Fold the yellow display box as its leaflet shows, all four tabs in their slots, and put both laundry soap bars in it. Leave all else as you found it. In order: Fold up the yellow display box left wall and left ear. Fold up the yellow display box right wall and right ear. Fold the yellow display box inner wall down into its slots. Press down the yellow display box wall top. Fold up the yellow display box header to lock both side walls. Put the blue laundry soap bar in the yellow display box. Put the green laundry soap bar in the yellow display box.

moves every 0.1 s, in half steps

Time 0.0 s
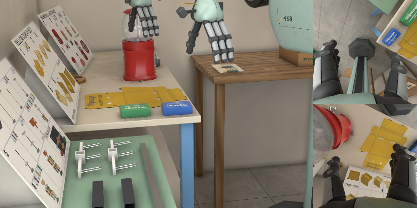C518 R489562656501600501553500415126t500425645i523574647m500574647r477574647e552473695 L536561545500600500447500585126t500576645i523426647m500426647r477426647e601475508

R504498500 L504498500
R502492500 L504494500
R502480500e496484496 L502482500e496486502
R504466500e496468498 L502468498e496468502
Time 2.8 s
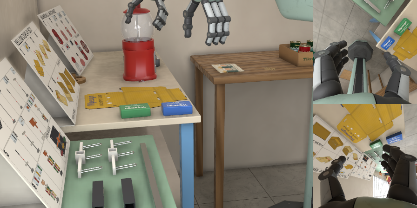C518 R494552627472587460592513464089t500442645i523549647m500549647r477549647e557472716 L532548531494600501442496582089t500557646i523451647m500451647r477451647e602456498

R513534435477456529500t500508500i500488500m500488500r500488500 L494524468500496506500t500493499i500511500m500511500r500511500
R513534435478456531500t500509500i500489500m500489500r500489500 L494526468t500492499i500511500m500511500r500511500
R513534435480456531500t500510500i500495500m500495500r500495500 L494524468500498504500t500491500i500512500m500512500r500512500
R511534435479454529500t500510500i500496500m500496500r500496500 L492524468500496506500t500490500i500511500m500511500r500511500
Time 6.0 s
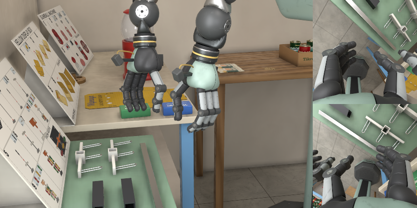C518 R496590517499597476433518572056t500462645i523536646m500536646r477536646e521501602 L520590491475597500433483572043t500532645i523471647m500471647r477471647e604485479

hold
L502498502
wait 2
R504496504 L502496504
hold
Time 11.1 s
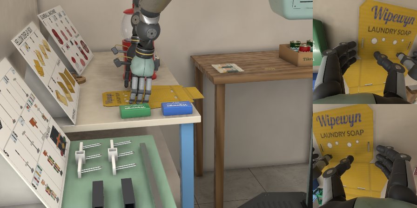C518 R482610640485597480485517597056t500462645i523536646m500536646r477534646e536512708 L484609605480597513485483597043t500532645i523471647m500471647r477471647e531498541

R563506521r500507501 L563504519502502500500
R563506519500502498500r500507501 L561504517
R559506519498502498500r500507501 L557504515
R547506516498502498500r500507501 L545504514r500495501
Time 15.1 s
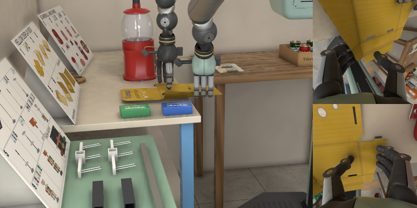C518 R513611651499600508486492599055t500463645i523536646m500536646r477537646e535503706 L541605613505589545509455589044t500532645i523466647m500470647r477469647e546508513

L492482536489506487500i500505499
Rt500496501 L492490538489506487500i500507499
L492498540489508489500i500508498
L494506538492506490500
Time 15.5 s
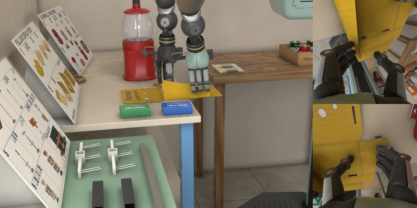C518 R513611651499600508486492599055t500463645i523536646m500536646r477537646e535503706 L539604620515592537509462592044t500532645i523466647m500470647r477469647e537505526

L497506526496504494500i500509498
Rt500496501 Li500509498
Li500509499
hold
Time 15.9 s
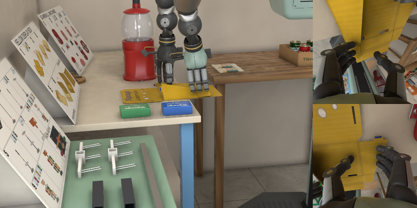C518 R513611651499600508486492599055t500463645i523536646m500536646r477537646e535503706 L539604622517592535509463593044t500532645i523470646m500470647r477469647e535505531

Rt500495501
hold
Li500507500
hold
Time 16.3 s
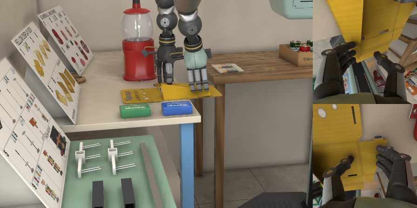C518 R513611652499600508486492599055t500463645i523536646m500536646r477537646e535503706 L539604622517592535509463593044t500532645i523470646m500470647r477469647e535505531

hold
hold
L515496483507480510500t500498500i500505500m500502500r500502500e520500461
L528492461511462517500t500495500i500506500m500506500r500506500e546508414
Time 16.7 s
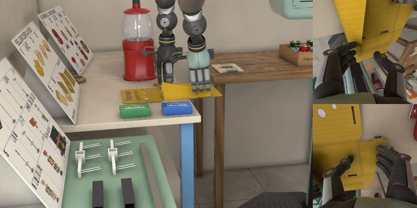C518 R513611652499600508486492599056t500462645i523536646m500536646r477537646e535503706 L541604620509592538501461592043t500531645i523474646m500471647r477470647e536505527

L535492444517460517500t500492500i500506500m500509500r500509500
L533496438521468513500t500489500i500499500m500511500r500511500
L529508436526482509500i500501500m500507500r500508500
L525524443528494507500t500492498i500506499m500504499r500504499
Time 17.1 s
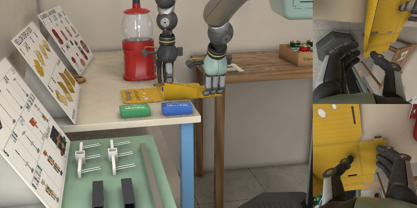C518 R513611652499600508486492599056t500462645i523536646m500536646r477537646e535503706 L547605607492584554488446583023t500521645i523476647m500481647r477481647e555511503

L514540467522498505500t500499500i500501500m500502500r500502500
L504550496512500501500t500498500i500504500m500504500r500504500
L497538520t500497501i500504500
Rt500495500 L496518532498500500500
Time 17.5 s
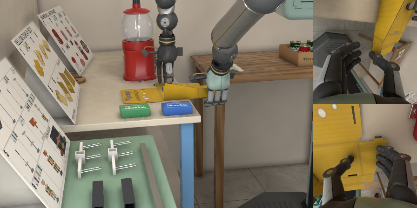C518 R513611652499600508486492599055t500463645i523536646m500536646r477537646e535504706 L547613607491579560489439579016t500518645i523481646m500484647r477484647e564518497

L494500534486500499500i500504500e438494547
L494492532472500495500t500491497i500504499m500505498r500505498
Rt500495501 L488484531460500494500t500499500i500502500m500501500r500501500
L483482527452500492500t500501500m500499500
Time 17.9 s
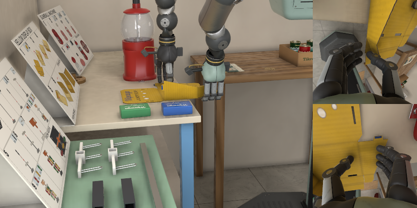C518 R513611652499600508486491599055t500463644i523536646m500536646r477537646e535504706 L546612612494589545487455588008t500513644i523485646m500487646r477487646e547515512

L475482521454500494500t500504502m500498501r500498501
L469484514460500496500t500504501
L464488504470500498500t500504501
L462492498482500497500
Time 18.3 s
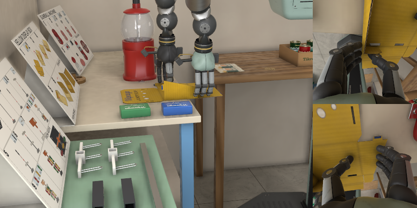C518 R513611652499600508486492599056t500462645i523536646m500536646r477537646e535503706 L538609615497599516486484598014t500517645i523485646m500485647r477485647e532505537

L460496494490500499500
L458498492494500500500
L460498494
L460498494498500500500t500499500
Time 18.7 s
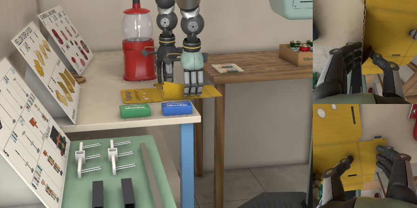C518 R513611652499600508486492599056t500462645i523536646m500536646r477537646e535503706 L529608613498599512486488598016t500519645i523485646m500485647r477485647e531503540

L460498494498500500500
Rt500496501 L462498496496500500500e495490510
L478498497t500499500e497488512
Lt500499500e498494506
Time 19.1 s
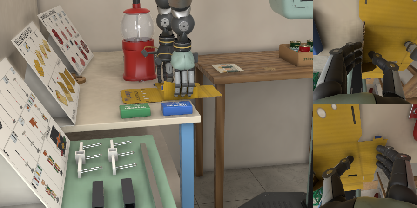C518 R513611652499600508486492599056t500462645i523536646m500536646r477537646e535503706 L523608612498600510486490598015t500518645i523485646m500485647r477485647e531501541

hold
hold
hold
hold
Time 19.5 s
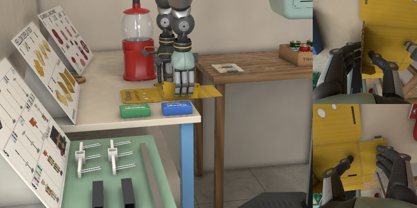C518 R513611652499600508486492599056t500462645i523536646m500536646r477537646e535503706 L523608612498599510486490598015t500517645i523485646m500485647r477485647e531501541

hold
hold
Rt500497501 L496500500t500502500i500498501m500498500r500498500
L490500501496500498500t500505500i500495501m500494500r500494500
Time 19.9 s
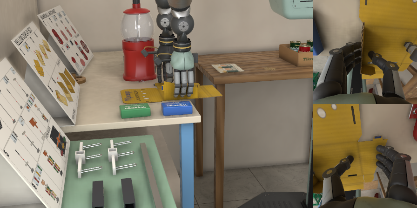C518 R513611652499600508486492599056t500462645i523536646m500536646r477537646e535503706 L522608612498600510486490598016t500518645i523484647m500484647r477484647e531501541

L488500499492500498500t500509500i500491501m500491500r500491500
L486500499488500499500t500511500i500489500m500489500r500489500
L486502497486500499500t500512500i500488500m500488500r500488500
L486502495486500499500t500513500i500488500m500488500r500488500
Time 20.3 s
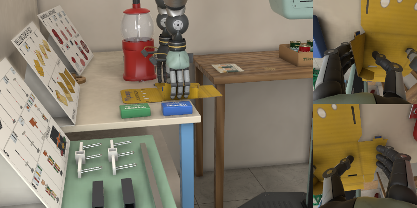C518 R513611652499600508486492599056t500462645i523536646m500536646r477537646e535503706 L519609611500600500486499599039t500529645i523472647m500472647r477472647e529500547

L490504493486500499500t500511500i500490500m500490500r500490500
L492506490486500499500
L493506488488500499500
L497506490492500498500
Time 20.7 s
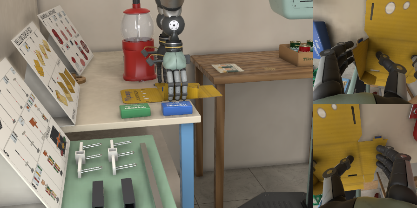C518 R513611652499600508486492599056t500462645i523536646m500536646r477537646e535503706 L517610609501600492485508599055t500537645i523465647m500465647r477464647e528500554

L500510492
L502512496
hold
Rt500497501 Lt500501500
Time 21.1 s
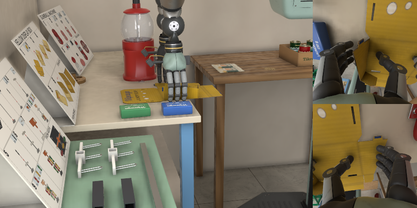C518 R513611652499600508487492599056t500462645i523536646m500536646r477537646e535503706 L517610609501600492486508599055t500537645i523464647m500464647r477464647e528500554

hold
hold
R508486504498500500500t500502500i500497500m500497500r500497500
R514468509492498500500t500505500i500495500m500495500r500495500
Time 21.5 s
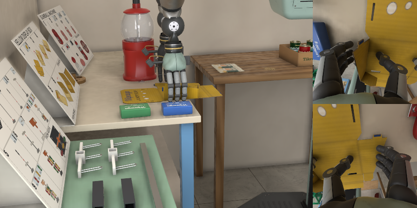C518 R514609652499600506486494599055t500462645i523535646m500535646r477535646e535503708 L516611609501600492486508599055t500537644i523464647m500464647r477464647e528500554

R525466517482494499500t500505499
R537480524472490497500t500505499i500496500m500496500r500495500 Lt500501501
R541488528466490500500t500507499i500497500m500497500
R543490528464490500500t500501500i500499500m500499500r500499500
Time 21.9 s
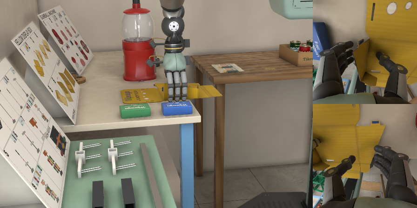C518 R522605657499599484480515597044t500468644i523530646m500530646r477530646e544502728 L516611609501600492486508599055t500537644i523464647m500464647r477464647e528500553

R543490528464490498500t500503500i500498500m500498500r500498500
R543492528466490498500t500500501i500500501m500500501r500499500
R541492526466490498500i500500501m500500501 Lt500502502
R541496524466490498500i500501500m500501500
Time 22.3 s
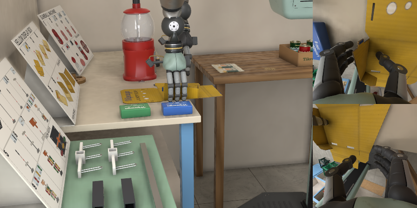C518 R531603662503591459473540587044t500469645i523530647m500530647r477530646e561506749 L516611609501600492486508599055t500537645i523464647m500464647r477464647e528500553

R537516520470492500500
R531540510476492499500i500500499m500500499 L502510496
R520556493486496499500 Lt500503501
R509558478
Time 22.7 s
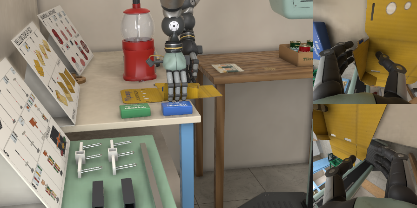C518 R537612663506584446470553579044t500469645i523530646m500530646r477530646e571513756 L516610609501600492486508599055t500536645i523464647m500464647r477464647e528500553

R504530466500500500500
R506500462502498498500e471498479 Lt500504501
R505476474506496498500
R501464490510496495500
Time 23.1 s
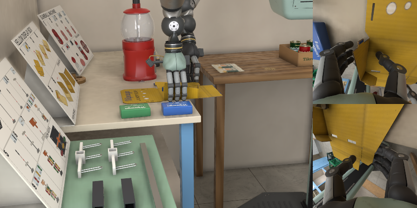C518 R538611657508585448469551580044t500469645i523531646m500530646r477530646e565514752 L516610609501600492486508599055t500537645i523464647m500464647r477464647e528500553

R499462490512494491500
R501464482514492491500i500498500
R501468474514492491500i500497500 Lt500504501
R500472468514494491500i500496500
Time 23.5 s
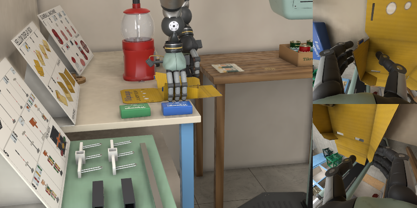C518 R538604654516589458468546583044t500469645i523533647m500530646r477530646e558508746 L516610609501600492486508599055t500537645i523464647m500464647r477464647e528500553

R502482462515494489500i500495499 Lt500505501
R504492460515492489500i500494499 Lt500505500
R504500458514492491500i500493499
R504508462510494493500 Lt500505500
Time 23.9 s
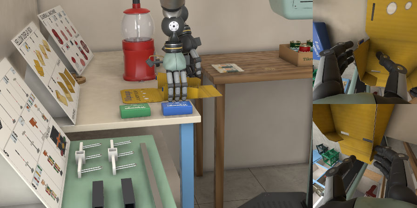C518 R539603646525592468467539586044t500469645i523532647m500530646r477530646e547506733 L516611609501600492486508599056t500537645i523464647m500464647r477464647e528500553

R503506476506498496500
R501502490i500494499
Ri500494499
hold
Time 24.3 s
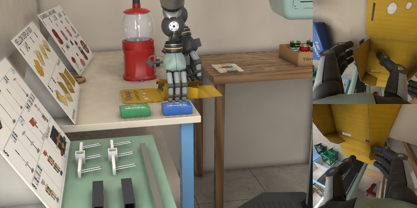C518 R539604644526592470467537587044t500469645i523529646m500530646r477530646e544506729 L516611609501600492486508599056t500538644i523464647m500464647r477464647e528501553

hold
Ri500496500
Ri500497500 Lt500504502
hold
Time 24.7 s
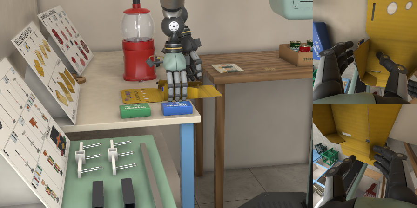C518 R539604644526592470467537587044t500469645i523528646m500530646r477530646e544506729 L516611609501600492486508599056t500538645i523464647m500464647r477464647e528501553

Ri500498500
R505498514496510504500t500504499i500496500m500497500r500497500
R510494538489528511500t500508499i500493500m500494500r500493500 Lt500505501
R513494559483538513500t500511499i500491500m500490500r500490500
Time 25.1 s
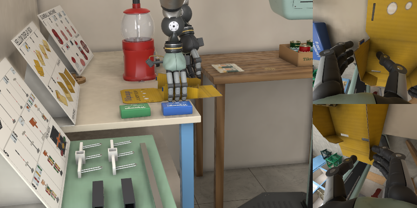C518 R540603649516591462477541588037t500473645i523524647m500527646r477526646e550507737 L516610609501600492486508599056t500538645i523464647m500464647r477464647e528500553

R514496569479536511500t500512500i500501500m500489500r500489500
R512506571476524505500t500504500i500499500m500496500r500497500 Lt500504501
R508518570474510499500t500508498i500494499m500497499r500496499
R505532550476502497500t500501500i500498500m500499500r500499500
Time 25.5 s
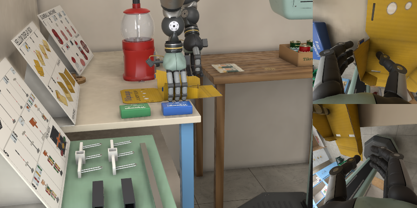C518 R542605664507583444489556582021t500481644i523520646m500520646r477519646e573511758 L516610609501600492486508599056t500538645i523464647m500464647r477464647e528500553

R503548520482500499500t500503500i500496500m500496500r500496500e523520511
R504546492i500496501m500497501
R503526474i500496500m500496500
R502508464508500500500t500509497i500495499m500496499r500495499
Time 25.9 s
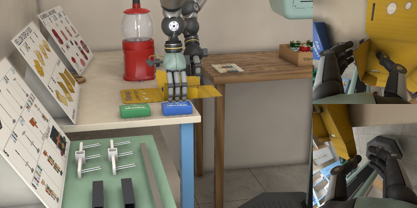C518 R542613662508580440490561579016t500483644i523516647m500516646r477516646e574515758 L516610609501600492486508599056t500537645i523464647m500464647r477464647e528500553

R502496464520500501500t500500501i500498499m500499500r500499500
R500488464532500504500t500504498i500497499m500498499r500498499
R494482466544500506500t500497502i500500501m500500501r500501501
R486480471546502508500t500497502
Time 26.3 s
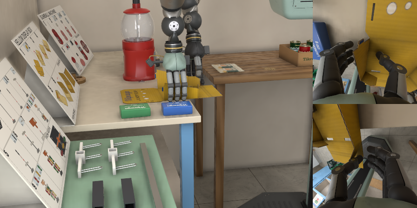C518 R541611655505593463488537592011t500486644i523514646m500515646r477514646e561513748 L516610609501600492486508599056t500537645i523464647m500464647r477464647e528500553

R479480473543502512500t500495502
R475486479533502516500
R469490486523504523500
R466494492512506529500 Lt500505501
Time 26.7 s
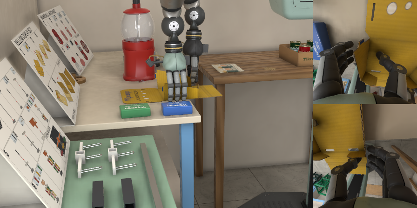C518 R535608652490598484487515598015t500482645i523515647m500515647r477515647e546508732 L516610609501600492486508599056t500538645i523464647m500464647r477464647e528500553

R464498494504506534500e489500487 Lt500505501
R464500496496506538500e504510504 Lt500505500
R464500498492506540500e515522519
R464502500488506541500e526530537
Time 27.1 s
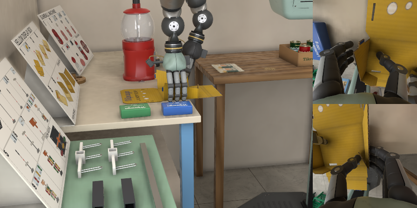C518 R526608651462590481487515598016t500482645i523515647m500515647r477515647e547510732 L516611609501600492486508599056t500538645i523464647m500464647r477464647e528500553

R464502500484506541500t500501500
R472500503488506533500
R486500507495504518500t500502500 Lt500504501
hold
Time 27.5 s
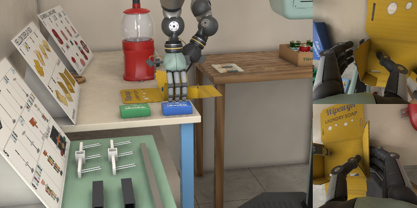C518 R520608652445580477488519597015t500482645i523515647m500515647r477513646e553516740 L516611609501600492486508599056t500538644i523464647m500464647r477464647e528501553

Rr500502500
hold
R502500498
Rr500502501 Lt500504502
Lt500503502
Rr500502501
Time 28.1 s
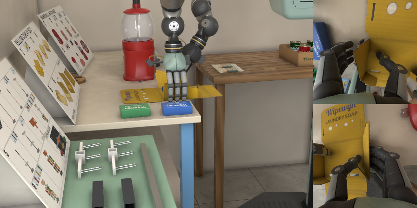C518 R520608651445580477488519597014t500483645i523515647m500515647r477514646e554516740 L516610609501600492486508599056t500538645i523464647m500464647r477464647e528500553

R510486503t500497499i500503499m500503499r500505500
R529460511t500493499i500507499m500506500r500510500
R545450516494498494500t500490499i500510499m500509500r500509500
R559460517485494487500t500493500i500507500r500506500 Lt500504501
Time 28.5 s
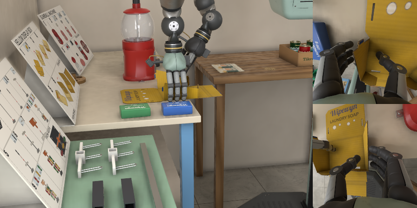C518 R526602654446581475487521597023t500478645i523520646m500520647r477522647e557513744 L516610609501600492486508599055t500537645i523464647m500464647r477464647e528500553

R567480519475490477500
R573500516464488470500
R575510514458486466500
R577514514456484466500
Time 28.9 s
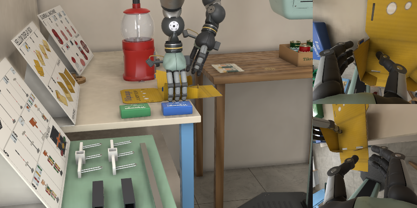C518 R540600656463582456487542590031t500475645i523524646m500524647r477524647e579512761 L516610609501600492486508599055t500537645i523464647m500464647r477464647e528500553

R571530510463488472500
R560554505477492481500
R548568494490496491500e496526494
R537568482496498496500e477534485
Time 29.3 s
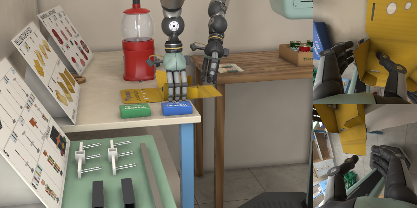C518 R556610657482574435490564576032t500475645i523524646m500524647r477524647e589516765 L516610609501600492485508599055t500537645i523464647m500464647r477464647e528500553

R526546469
R516518455 Lt500504500
R508488456
R501462472
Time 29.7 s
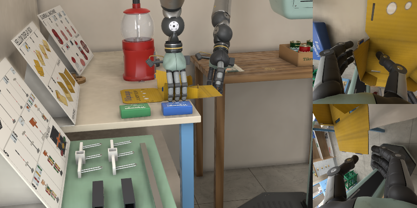C518 R560615649482574435490565576032t500475645i523524646m500524647r477524647e583523761 L516611609501600492486508599055t500537645i523464647m500464647r477464647e528500553

R493450490
R490448497
R484448497i500499500
R476450495
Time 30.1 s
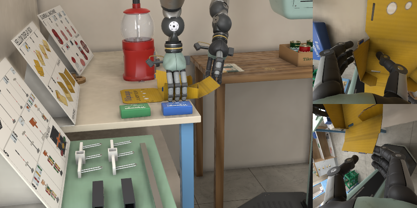C518 R557604648482574435490564576032t500475645i523525647m500524647r477524647e583518762 L516611609501600492486508599056t500537644i523464647m500464647r477464647e528501554

R470456494e482470497
R464460492i500498500
R460466492
R454472492i500497499
